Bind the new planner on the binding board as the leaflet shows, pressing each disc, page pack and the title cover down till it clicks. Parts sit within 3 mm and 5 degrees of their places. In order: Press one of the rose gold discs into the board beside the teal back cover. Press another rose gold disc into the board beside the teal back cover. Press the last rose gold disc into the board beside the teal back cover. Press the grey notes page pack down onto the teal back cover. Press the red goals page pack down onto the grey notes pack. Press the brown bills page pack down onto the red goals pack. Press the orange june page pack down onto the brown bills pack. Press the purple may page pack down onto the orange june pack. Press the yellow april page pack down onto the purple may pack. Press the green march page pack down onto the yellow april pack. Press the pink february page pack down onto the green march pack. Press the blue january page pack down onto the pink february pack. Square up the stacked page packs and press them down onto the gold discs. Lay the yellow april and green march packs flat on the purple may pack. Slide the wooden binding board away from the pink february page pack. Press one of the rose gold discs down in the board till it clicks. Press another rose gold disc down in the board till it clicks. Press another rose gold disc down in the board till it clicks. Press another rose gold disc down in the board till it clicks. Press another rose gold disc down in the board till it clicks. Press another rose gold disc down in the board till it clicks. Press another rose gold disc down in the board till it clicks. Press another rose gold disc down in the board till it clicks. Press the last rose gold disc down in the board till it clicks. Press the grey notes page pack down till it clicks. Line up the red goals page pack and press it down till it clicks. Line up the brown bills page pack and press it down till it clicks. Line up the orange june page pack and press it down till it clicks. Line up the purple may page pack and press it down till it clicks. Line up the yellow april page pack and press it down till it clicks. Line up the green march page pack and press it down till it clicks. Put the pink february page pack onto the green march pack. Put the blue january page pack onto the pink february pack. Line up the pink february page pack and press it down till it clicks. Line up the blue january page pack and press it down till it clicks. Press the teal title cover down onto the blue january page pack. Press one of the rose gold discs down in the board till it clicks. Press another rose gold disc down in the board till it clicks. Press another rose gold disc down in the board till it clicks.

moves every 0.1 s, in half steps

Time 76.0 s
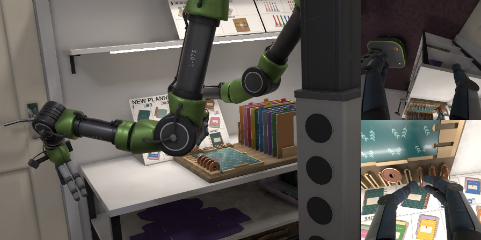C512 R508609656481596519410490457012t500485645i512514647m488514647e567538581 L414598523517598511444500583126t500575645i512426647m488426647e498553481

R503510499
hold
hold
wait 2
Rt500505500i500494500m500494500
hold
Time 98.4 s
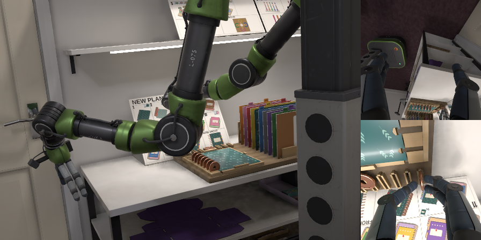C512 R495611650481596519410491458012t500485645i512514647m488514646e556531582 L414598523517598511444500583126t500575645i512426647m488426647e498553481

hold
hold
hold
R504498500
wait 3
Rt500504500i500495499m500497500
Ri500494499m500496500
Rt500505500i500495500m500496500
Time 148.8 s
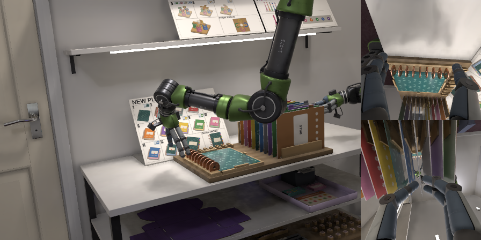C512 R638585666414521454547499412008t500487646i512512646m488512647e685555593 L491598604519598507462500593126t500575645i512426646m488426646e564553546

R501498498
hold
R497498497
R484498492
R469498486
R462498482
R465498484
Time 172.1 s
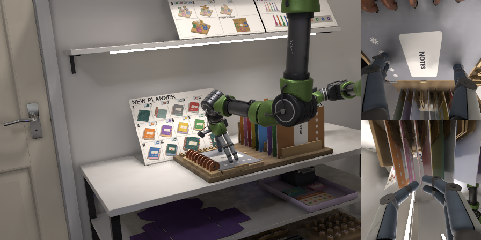C512 R626585693414521454547498412007t500487646i512511647m488511646e684549620 L537613625526597503476503597126t500577645i512428648m488426646e582556539

L454442476t500498500i500502500
L424430465t500498501i500498499
L398436453502498501500i500497498
L386452446501494503500i500497499
L379470442500490504500
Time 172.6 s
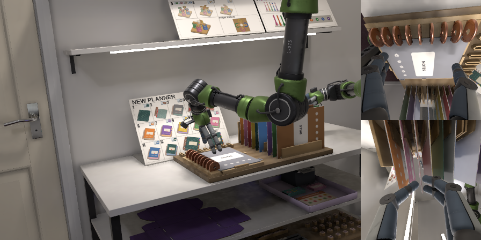C512 R626585693414521454547498412007t500487646i512511647m488511646e684549620 L519600617525597505474502597126t500575646i512427647m488426646e577555542

L375482440499486506500
L373488441499484506500
L377492441499484506500
L395494450499486506500
L419496461500490504500
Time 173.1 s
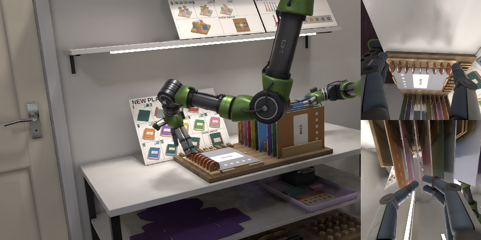C512 R626585693414521454547498412007t500487646i512511647m488511646e684549620 L494598606521598508464500593126t500575646i512426647m488426646e566553546

L454496476500494504500
hold
L497498497
hold
hold
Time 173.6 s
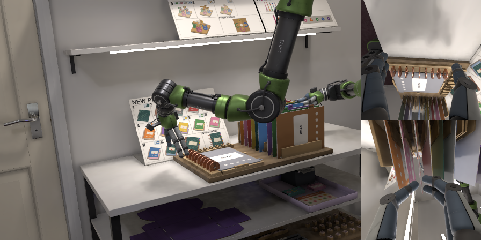C512 R626585693414521454547498412007t500487646i512511647m488511646e684549620 L489598604519598508462500593126t500575646i512426647m488426646e563553546

R486500491502500501500
R470500484
R461500480
R464498481
R475498486
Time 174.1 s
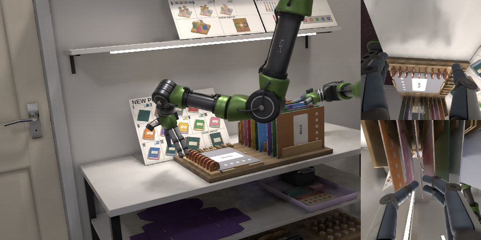C512 R620585690414521454547499412007t500487646i512511647m488511646e682550618 L489598604519598508462500593126t500575646i512426647m488426646e563553546

R486498491
hold
hold
R499500497
hold
hold
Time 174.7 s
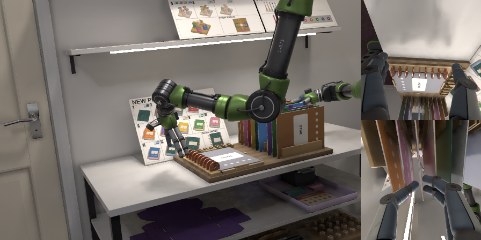C512 R619585690414521454547499412007t500487646i512511647m488511646e682550617 L489598604519598508462500593126t500575646i512426647m488426646e563553546

Rm500501501
Rt500499499
R501498498
hold
hold
Rt500500501
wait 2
Rt500503500i500496500m500495499
Rt500505500i500495500m500494500
Rt500505500i500495500m500494500
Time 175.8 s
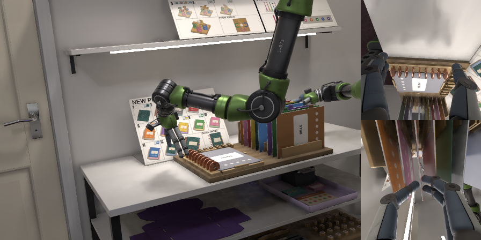C512 R619585690414521454547499412002t500489646i512509647m488509647e682550617 L489598604519598508462500593126t500575646i512426647m488426646e563553546

Rt500505500i500495500m500495500
Rt500506497i500495498m500496498
Rt500517490i500487493m500487493
Rt500526483i500479488m500479488
Rt500527482i500477487m500478487
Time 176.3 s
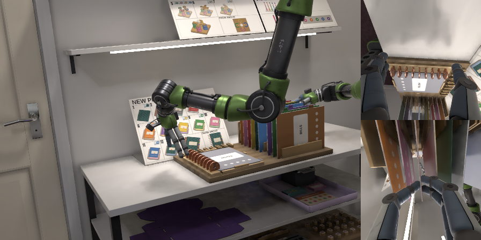C512 R619585690414521454547499412000t500493644i512507646m488506646e682550617 L489598604519598508462500593126t500575646i512426647m488426646e563553546

Ri500477487m500477487
hold
R503494499
R501484498
R502468496
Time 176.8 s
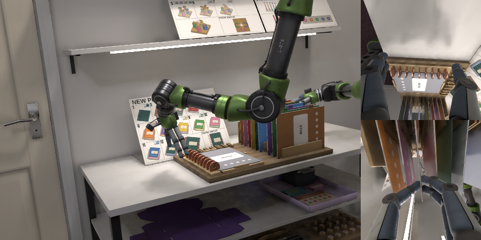C512 R619585690414521454547499412000t500493644i512507646m488506646e682550616 L489598604519598508462500593126t500575646i512426647m488426646e563553546

R502440496
R502412496
R499386497
R494374495500500500500
R484368491
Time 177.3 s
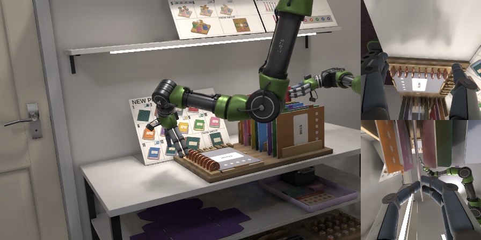C512 R618566689414521454547499412000t500493644i512506646m488506646e682551613 L489598604519598508462500593126t500575646i512426647m488426646e563553546

R475366486
R461368480
R450376470498500504500
R447406453491504514500
R452436436484512526500
